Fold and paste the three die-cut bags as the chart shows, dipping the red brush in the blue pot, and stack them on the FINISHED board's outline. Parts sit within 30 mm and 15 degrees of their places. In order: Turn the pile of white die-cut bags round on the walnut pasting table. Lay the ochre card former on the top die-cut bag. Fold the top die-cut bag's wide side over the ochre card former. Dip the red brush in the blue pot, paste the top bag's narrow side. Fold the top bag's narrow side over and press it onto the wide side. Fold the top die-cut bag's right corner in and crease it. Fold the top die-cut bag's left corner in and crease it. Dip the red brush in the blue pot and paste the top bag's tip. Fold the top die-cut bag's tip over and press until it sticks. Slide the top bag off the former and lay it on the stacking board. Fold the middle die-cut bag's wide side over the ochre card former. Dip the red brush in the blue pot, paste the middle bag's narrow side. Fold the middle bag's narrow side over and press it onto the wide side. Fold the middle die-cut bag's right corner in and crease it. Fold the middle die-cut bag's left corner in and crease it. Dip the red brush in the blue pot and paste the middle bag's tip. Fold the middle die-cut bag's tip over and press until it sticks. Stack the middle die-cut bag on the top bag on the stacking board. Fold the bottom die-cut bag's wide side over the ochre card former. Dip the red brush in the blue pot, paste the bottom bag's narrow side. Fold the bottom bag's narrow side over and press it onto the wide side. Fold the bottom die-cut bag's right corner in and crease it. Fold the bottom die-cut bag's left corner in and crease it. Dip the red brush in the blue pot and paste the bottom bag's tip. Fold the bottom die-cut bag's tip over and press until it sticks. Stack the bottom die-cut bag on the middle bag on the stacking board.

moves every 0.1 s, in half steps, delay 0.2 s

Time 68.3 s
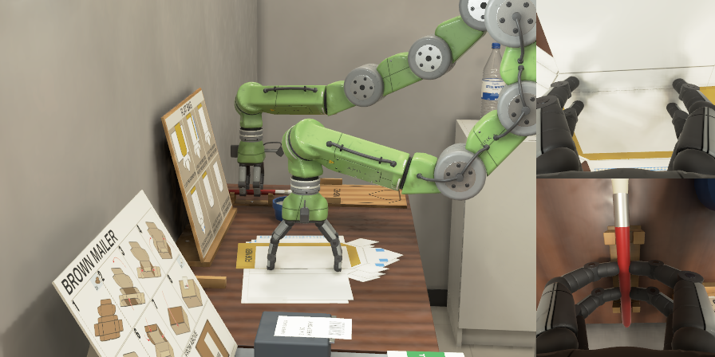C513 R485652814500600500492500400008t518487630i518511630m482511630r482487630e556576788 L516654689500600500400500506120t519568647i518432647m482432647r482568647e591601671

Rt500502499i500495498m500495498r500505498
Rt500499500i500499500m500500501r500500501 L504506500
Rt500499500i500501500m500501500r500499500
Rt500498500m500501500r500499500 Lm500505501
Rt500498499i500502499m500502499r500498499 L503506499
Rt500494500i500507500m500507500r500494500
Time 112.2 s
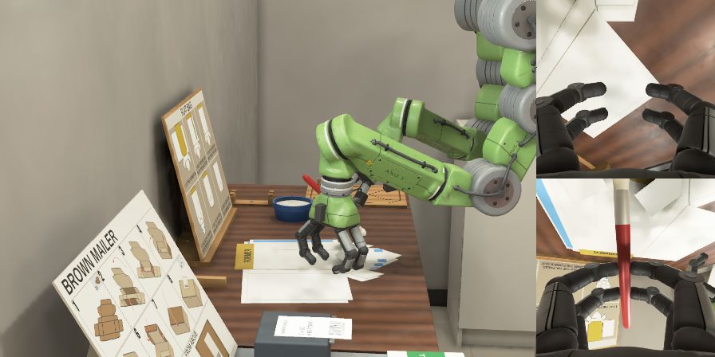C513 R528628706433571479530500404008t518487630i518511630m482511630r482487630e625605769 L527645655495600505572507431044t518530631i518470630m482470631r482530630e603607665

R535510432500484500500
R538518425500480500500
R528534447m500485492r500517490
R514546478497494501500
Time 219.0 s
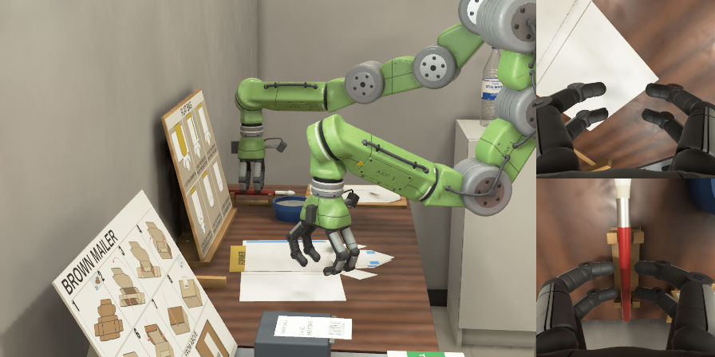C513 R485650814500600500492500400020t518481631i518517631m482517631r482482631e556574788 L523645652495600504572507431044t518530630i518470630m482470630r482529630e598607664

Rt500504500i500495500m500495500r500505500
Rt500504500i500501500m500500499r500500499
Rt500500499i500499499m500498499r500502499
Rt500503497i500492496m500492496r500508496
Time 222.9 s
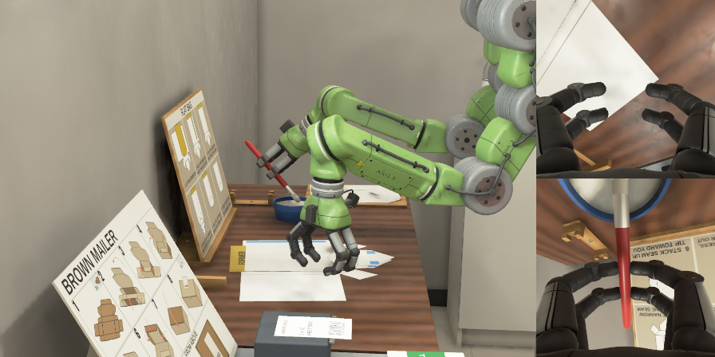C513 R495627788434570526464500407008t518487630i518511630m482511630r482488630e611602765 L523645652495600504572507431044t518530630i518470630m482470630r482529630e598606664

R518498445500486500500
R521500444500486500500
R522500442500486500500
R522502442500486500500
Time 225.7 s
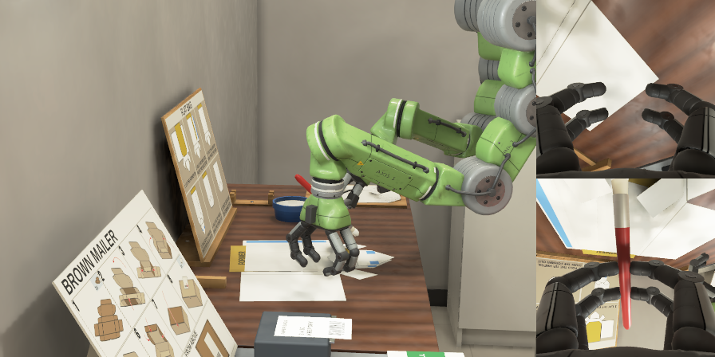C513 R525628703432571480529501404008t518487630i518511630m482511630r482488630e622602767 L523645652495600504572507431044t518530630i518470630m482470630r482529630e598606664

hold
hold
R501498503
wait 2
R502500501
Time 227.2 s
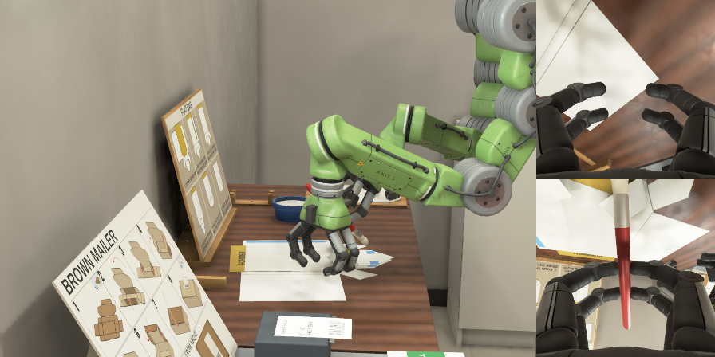C513 R530630690435571472540500408008t518487630i518511630m482511630r482488630e620603765 L523645652495600504572507431044t518530630i518470630m482470630r482529630e598607664

R504524502499498502500
R502510510
R502502514
R502500516
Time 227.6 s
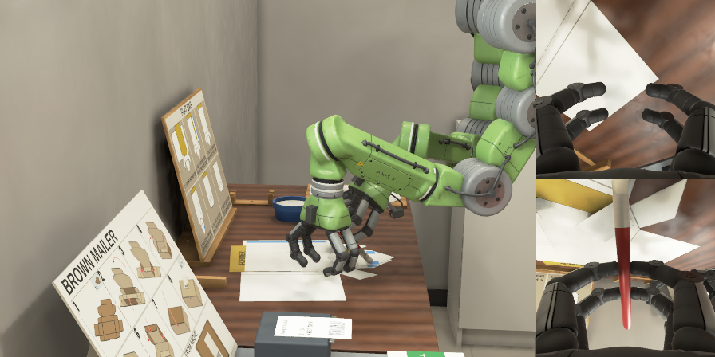C513 R532639687436571471542500409008t518487630i518511630m482511630r482488630e620605765 L523645652495600504572507431044t518530630i518470630m482470630r482529630e598607664

R502500514
R511498509
R518498504500500500500
R515500496
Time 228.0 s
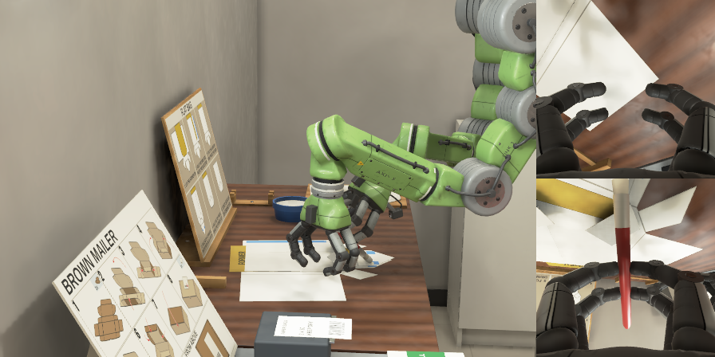C513 R532639689436571470542500409008t518487630i518511630m482511630r482488630e621605766 L523645652495600504572507431044t518530630i518470630m482470630r482529630e598607664

R508500488
R503498484
R501498483
R496498489
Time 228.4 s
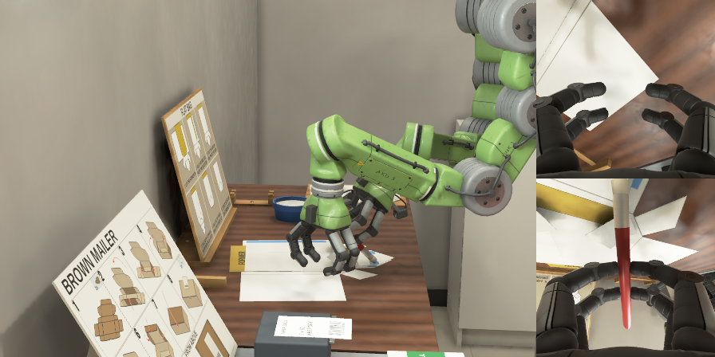C513 R534639689436571471542500409008t518487630i518511630m482511630r482488630e622604767 L523645652495600504572507431044t518530630i518470630m482470630r482529630e598607664

R490496498
R492486507
R500474515
R502480529
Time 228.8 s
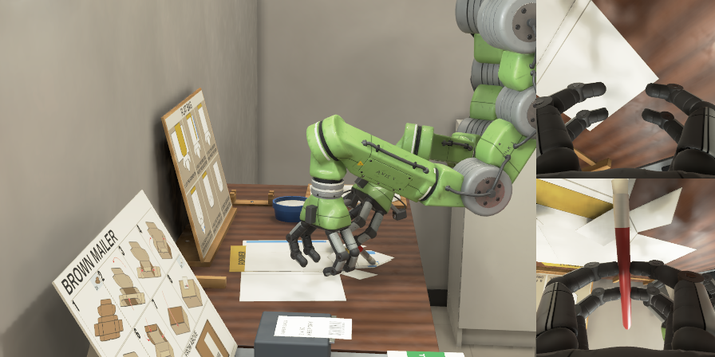C513 R533639686436571471542500409008t518487630i518511630m482511630r482488630e620605765 L523645652495600504572507431044t518530630i518470630m482470630r482529630e598607664

R498494543
R497504549
R498504552
R499504550
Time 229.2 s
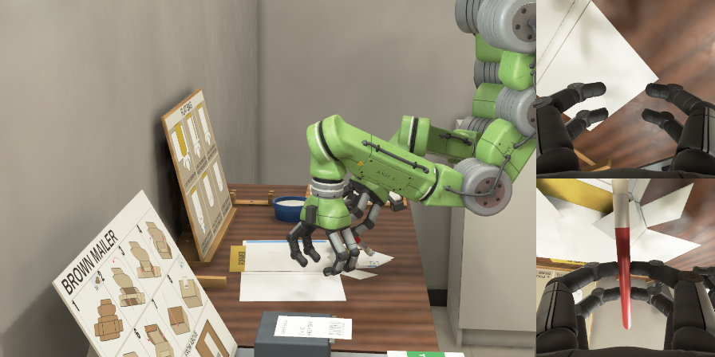C513 R532636692436571470542500409008t518487630i518511630m482511630r482488630e623604768 L523645652495600504572507431044t518530630i518470630m482470630r482529630e598607664

R498506548
R499510530
R501514512
R501510507
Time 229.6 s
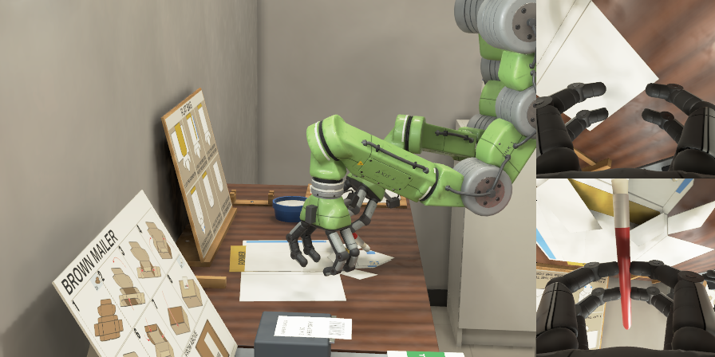C513 R532637702436571470542500409008t518487630i518511630m482511630r482488630e628603772 L523645652495600504572507431044t518530630i518470630m482470630r482529630e598607664

R500502511
R501500513
R504500515
R511498509
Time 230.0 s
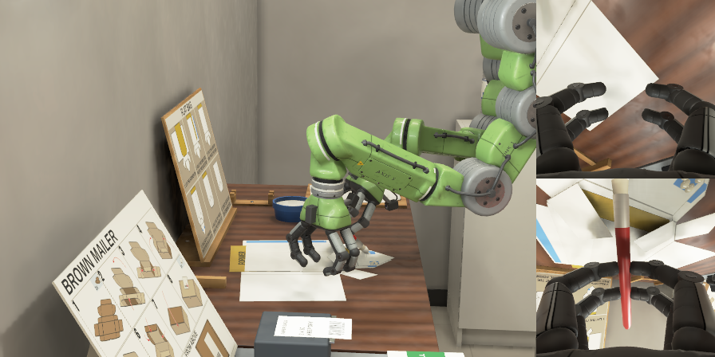C513 R531639705436571470542500409008t518487630i518511630m482511630r482488630e630603773 L523645652495600504572507431044t518530630i518470630m482470630r482529630e598607664

R518498504
R516500494
R508500488
R501498483
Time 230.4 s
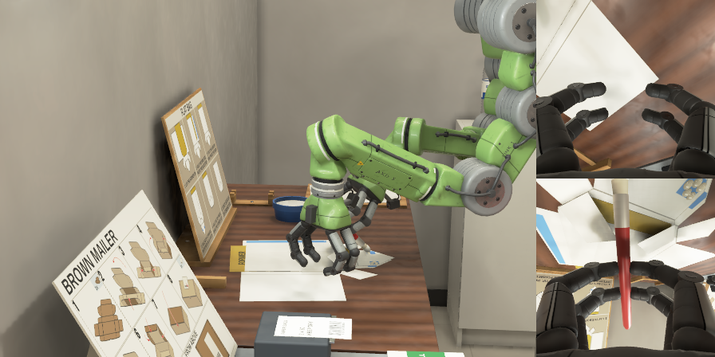C513 R533639707436571470542500409008t518487630i518511630m482511630r482488630e632603775 L523645652495600504572507431044t518530630i518470630m482470630r482529630e598607664

R501498483
R495500491
R492496499
R492480507t500508496r500517489
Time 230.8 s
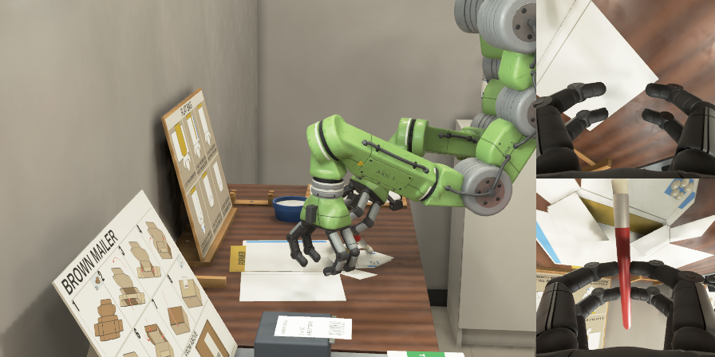C513 R534639704436571470542500409008t518487630i518511630m482511630r482488630e630603774 L523645652495600504572507431044t518530630i518470630m482470630r482529630e598607664

R494462517
R491456540
R486456560
R485458568
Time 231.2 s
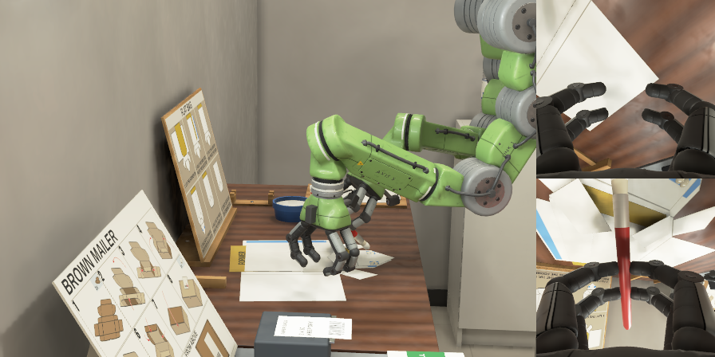C513 R532635705436571470542500409008t518487630i518511630m482511630r482488630e630603773 L523645652495600504572507431044t518530630i518470630m482470630r482529630e598607664

R486460564
R493476541
R498490514
hold
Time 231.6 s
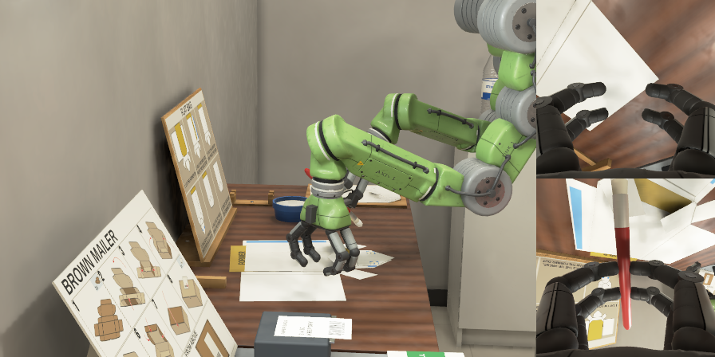C513 R529627718436571470542500409008t518487630i518511630m482511630r482488630e635600773 L523645652495600504572507431044t518530630i518470630m482470630r482529630e598607664

R500498500
R498498504500502500500
R489500524501506498500
R478500545501510494500
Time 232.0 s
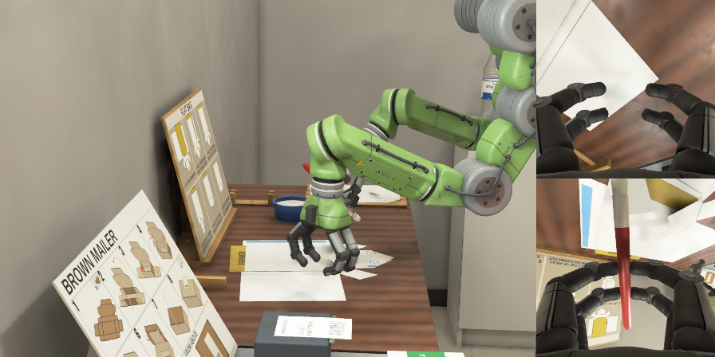C513 R528625720436571470542500409008t518487630i518511630m482511630r482488630e635600772 L523645652495600504572507431044t518530630i518470630m482470630r482529630e598607664

R473500556501514494500
R471498555502514495500 L504498506500498500500
R473498556502514495500 L516498542499492502500
R472500558501514492500 L532498580497486503500
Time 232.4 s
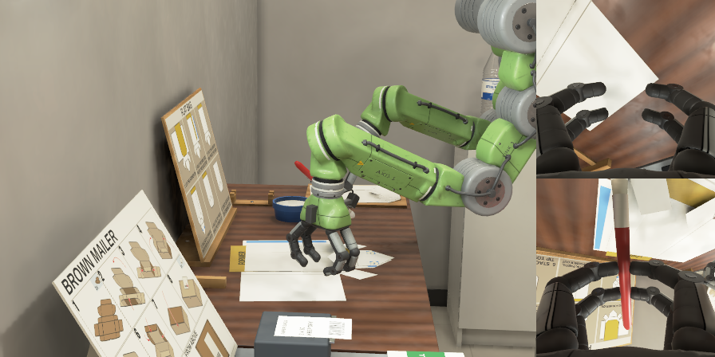C513 R524626728436573475536499407008t518487630i518511630m482511630r482488630e633600770 L523645652495600504572507431044t518530630i518470630m482470630r482529630e598607664

R474498558501514492500 L541500600496484505500
R474498558502514495500 L542500602496484505500
R475500557502514495500 L547500596497484503500
R473498556502514495500 L555502588497482503500
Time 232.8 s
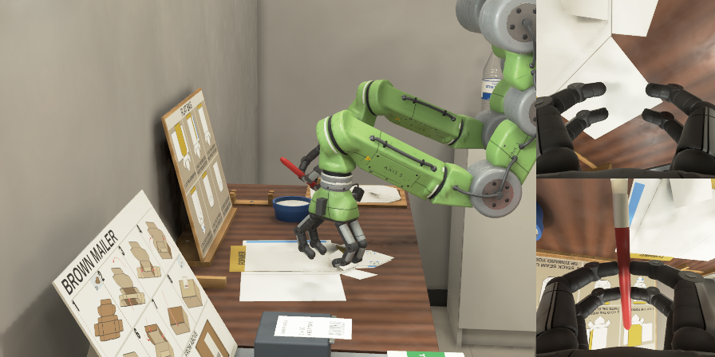C513 R518626740438577482527498404008t518487630i518511630m482511630r482488630e629600766 L528644666493600501577507437044t518530630i518470630m482470630r482529630e605608666

R475500557501514492500 L566502578497482503500
R475500557501514492500 L578504570497484503500
R475498557502514495500 L586506563497484503500
R475498557502514495500 L586512558497484503500
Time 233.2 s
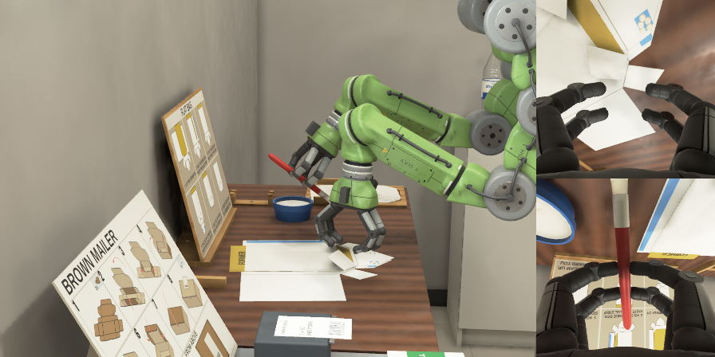C513 R512626752441580488517498401008t518487630i518511630m482511630r482488630e622600765 L539645685490599496585507447044t518530630i518470630m482470630r482529630e615610665

R476498557502514495500 L563532559497484503500
R475498557502514495500 L537552558497484501500
R475500557501514492500 L516548538498490499500
R477502556501514492500 L504534515
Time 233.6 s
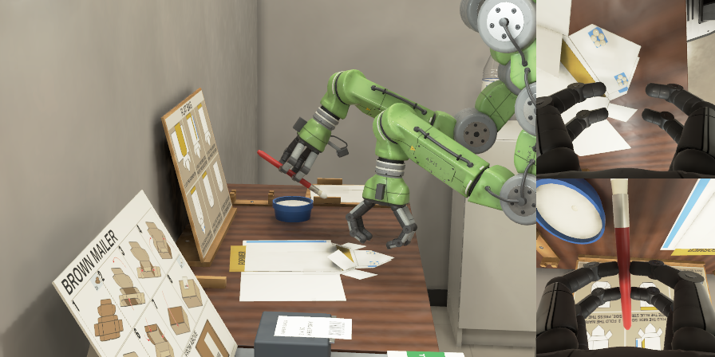C513 R507626763443582494508498400008t518487630i518511630m482511630r482488630e614599765 L555647696488599492589507456044t518530630i518470630m482470630r482529630e621610658

R478502554502514495500 L498520504
R479504556503514493500 L500512500
R470512567501510483500 L503506499
R460522579500506471500e402476533 Le501498498
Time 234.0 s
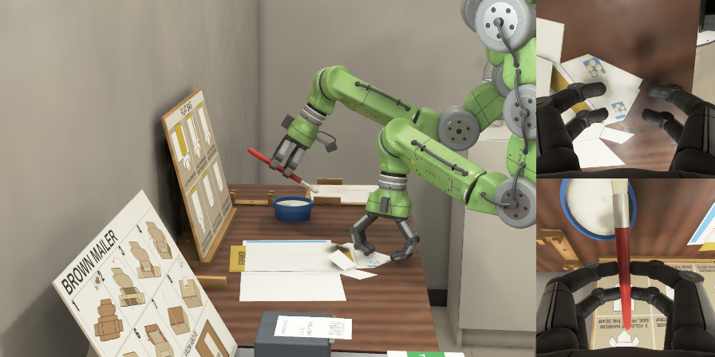C513 R501627777448585501497499400008t518487630i518511630m482511630r482488630e606597766 L557656703488599489592507461044t518530630i518470630m482470630r482529630e620612658

R457530581498502466500
R460534579497502463500
R465536577499500464500 Lt500501501
R470536576499500464500
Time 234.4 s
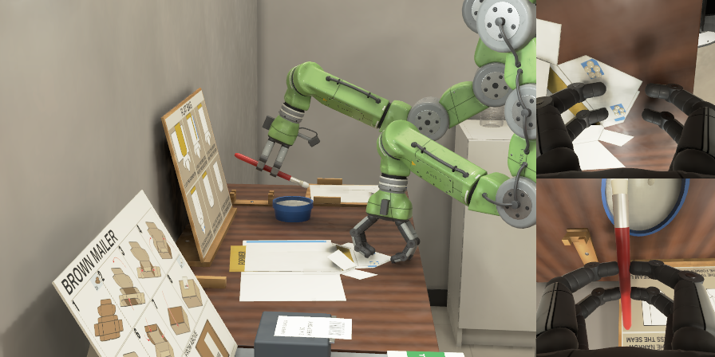C513 R493632793465593503492500400008t518487630i518511630m482511630r482488630e588592773 L558657703488599490592507461044t518529630i518470630m482470630r482529630e620611658

R475538570498500466500
R477538560499500469500
R487540538500500480500
R494542517
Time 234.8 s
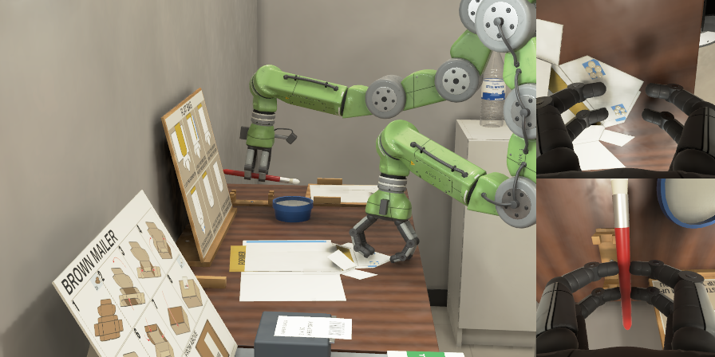C513 R487641809491600500492499400008t518487630i518511630m482511630r482488630e566580784 L557657703488599490592507461044t518530630i518470630m482470630r482529630e620611658

R501538503
R503526499
R501514498 Lt500501501
R501506498502500501500
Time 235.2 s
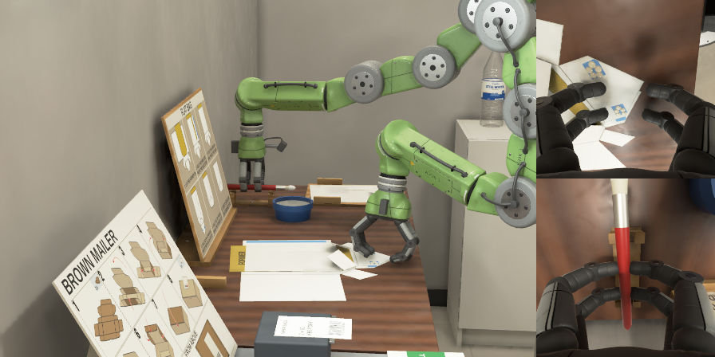C513 R485650815501600499492499400008t518487630i518511630m482511630r482488630e556574788 L557657703488599490592507461044t518530630i518470630m482470630r482529630e620611658

hold
hold
Rt500506496i500488493m500487493r500514492
Rt500502499i500495498m500495498r500506498
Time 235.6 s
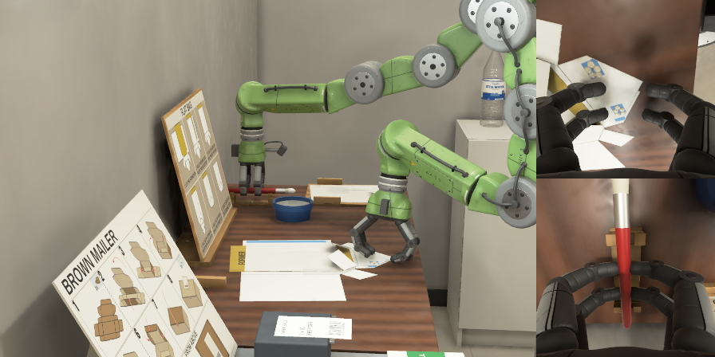C513 R485652815500600500491500400008t518487630i518511630m482511630r482488630e556574788 L558657703488599490592507461044t518530630i518470630m482470630r482529630e620611658

Rt500499500i500499500m500500501r500500501
Rt500499500i500501500m500501500r500499500
Rt500498500m500501499r500499499
R503498499t500498500i500501499m500502499r500498499
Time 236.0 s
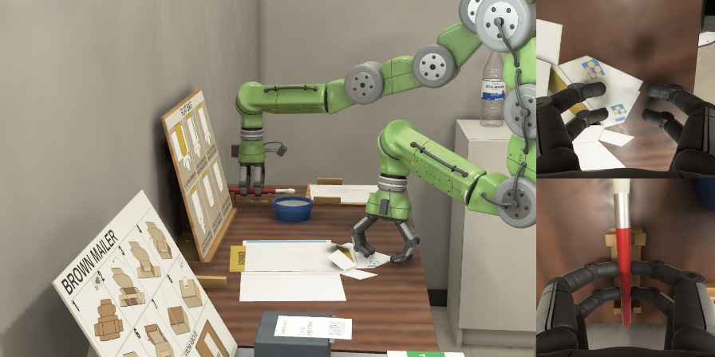C513 R485652815500600500491500400010t518486630i518512630m482513631r482487631e556574788 L557657703489599490592507461044t518530630i518470630m482470630r482529630e620611658

R503484499t500495500i500505499m500505499r500495499
R503466499t500490501i500513500m500512500r500489500
R505448494t500485502i500517500m500515500r500485500
R510440487500498500500t500485505i500518506m500517506r500483506
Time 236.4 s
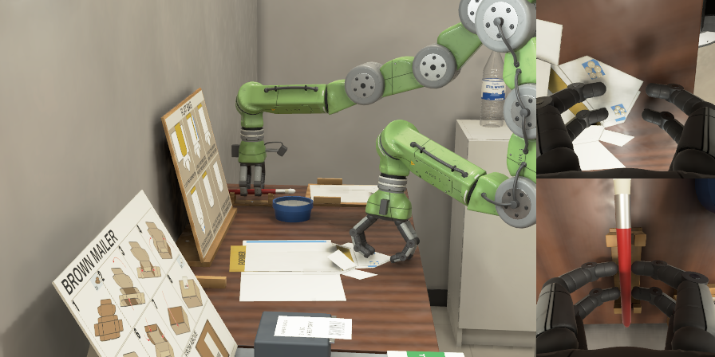C513 R485651815500600500492500400015t518483630i518515630m482515630r482484630e557574788 L557657703489599490592507461044t518530630i518470630m482470630r482529630e620611658

R521450472500488500500t500486511i500516513m500514511r500483513
R533466460500478500500t500484514i500516515m500517514r500483514 Lt500501501
R544480447498468499500t500484510i500517510m500516509r500484509
R547486440499464497500t500483504i500517504m500519505r500483504
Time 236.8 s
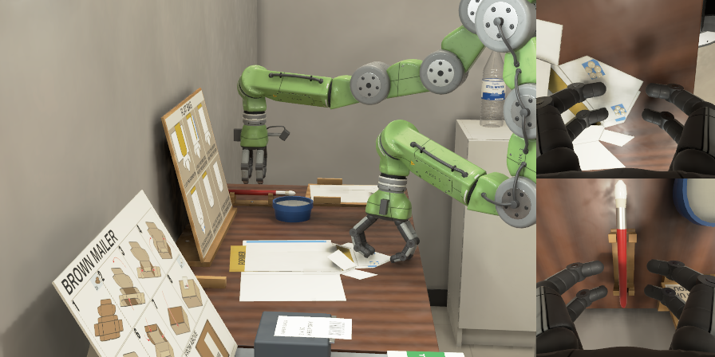C513 R487640812499600500495500400055t518465636i518536636m482534637r482465637e561575786 L557657703489599490592507461044t518530630i518470630m482470630r482529630e620611658

R548492436499462497500t500481501i500518501m500519502r500482502
R547496434500460500500t500483500i500516501m500517501r500483501
R541498433500460500500i500510500
R535498432499460497500t500495500 Lt500500501
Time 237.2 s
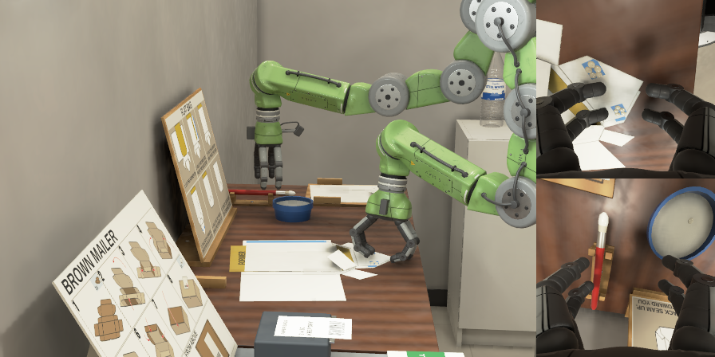C513 R497637801500600500520500402099t518442647i518558647m482557647r482442647e571581779 L557657703489599490592507461044t518530630i518470630m482470630r482529630e620611658

R528498429499460497500 Lt500501502
R522500427499462497500t500501500i500501500
R516500426498462499500t500501500
R510502423498462499500
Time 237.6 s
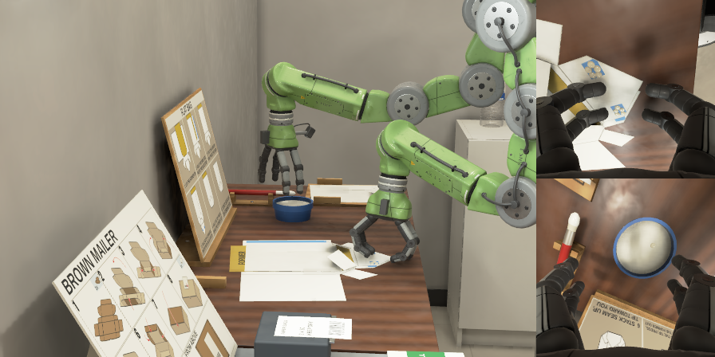C513 R504637786499600501547501412120t518431647i518567647m482568647r482432647e579585772 L557657703489599490592507461044t518530631i518470630m482470630r482529630e620611658

R505502421500462500500
R500502421500462500500 L501502498t500501501
R498504422498460499500
R498502422498462499500
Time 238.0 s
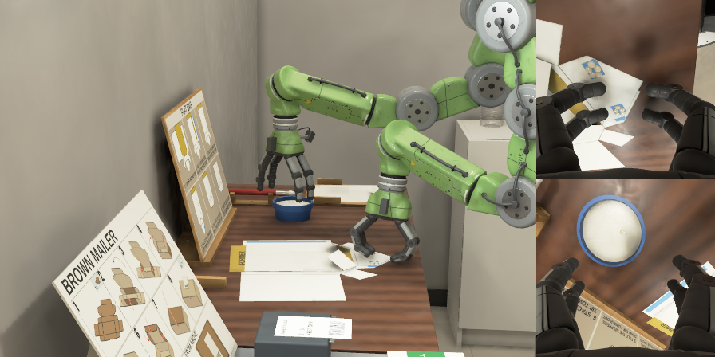C513 R506637770500600500570501429120t518432647i518568647m482568647r482432647e582586766 L557657703489599490592507461044t518530631i518470630m482470630r482529630e620611658

R496502421500462500500
R496504421500462500500
R498508422500462500500
R501510426497462501500
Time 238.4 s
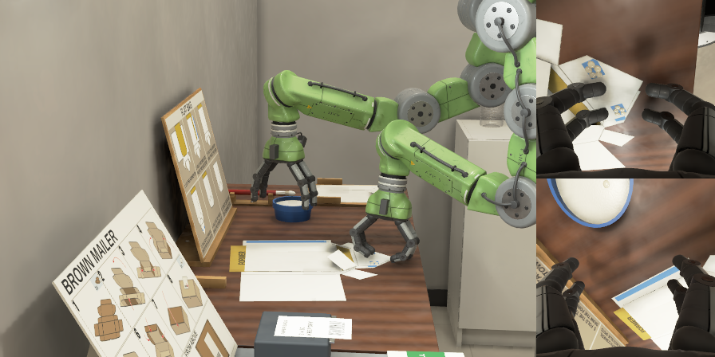C513 R505638753500600500588500452120t518432647i518568647m482568647r482432647e581587761 L557657703489599490592507461044t518530631i518470630m482470630r482529630e620611658

R503518429497462501500
R504528434500462500500
R507540440500462500500
R510548448497464501500
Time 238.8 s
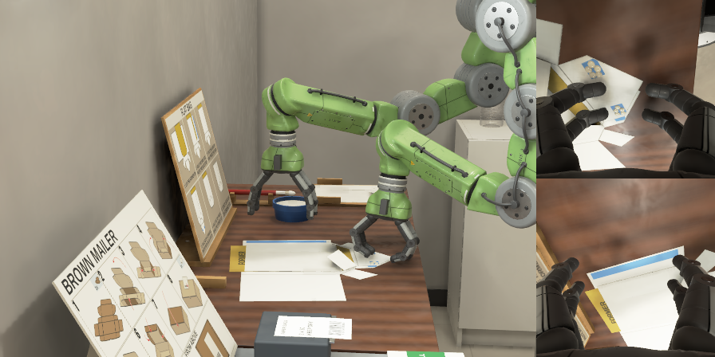C513 R505640739500600500597500475120t518432647i518568647m482568647r482432647e579587755 L557657703489599490592507461044t518530631i518470630m482470630r482529630e620611658

R509546471499478502500
R504540491
R503526499 Lt500501500
R502516501
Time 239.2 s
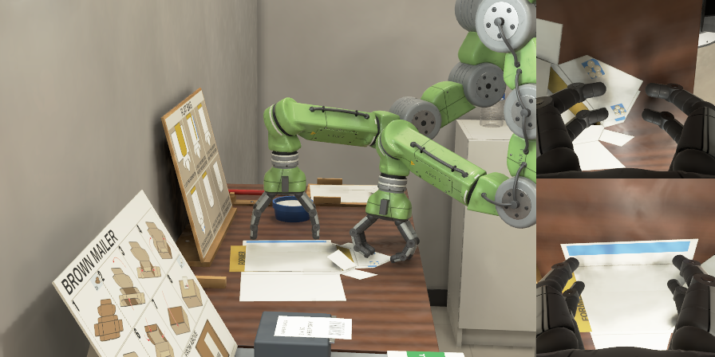C513 R506650727500600500600500502120t518432647i518568647m482568647r482432647e579591751 L557657703489599490592507461044t518530631i518470630m482470630r482529630e620611658

R502508501
R504506502500500500500r500500499 Lt500502501
Rm500499500r500500499
hold
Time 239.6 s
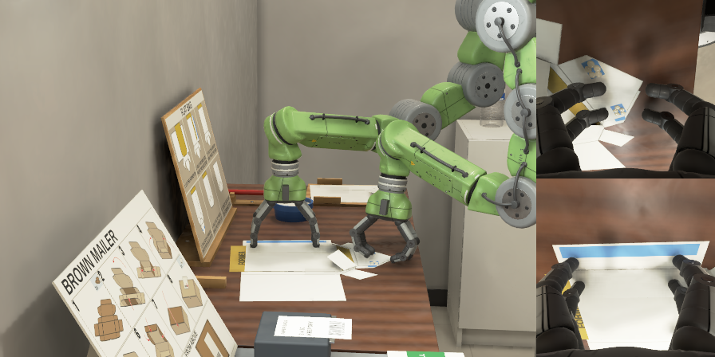C513 R506654727500600500600500503120t518432647i518568647m482569646r482432647e579592751 L557657703489599490592507461044t518530630i518470630m482470630r482529630e620611658

L500500500
R504506502 L497500501
Rm500498501 L494500504
L491500505
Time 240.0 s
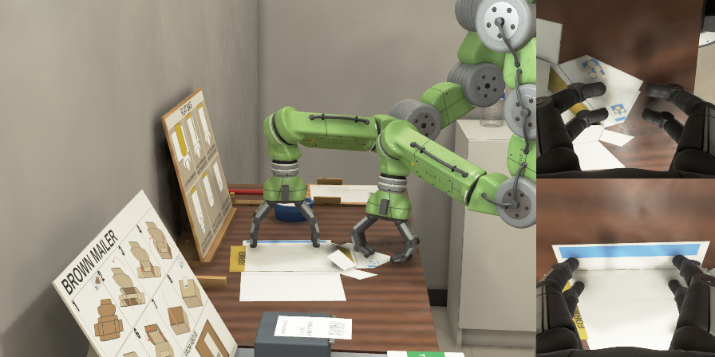C513 R506654727500600500600500503120t518432647i518568647m482569646r482432646e579592751 L557657703489599490592507461044t519530630i518470630m482470630r482529630e620611658

Rr500501501 L490500507501498503500t499500501
Rm500497501 L496494505505498513500t499499501
L502488501509500524500
L504484502509500524500
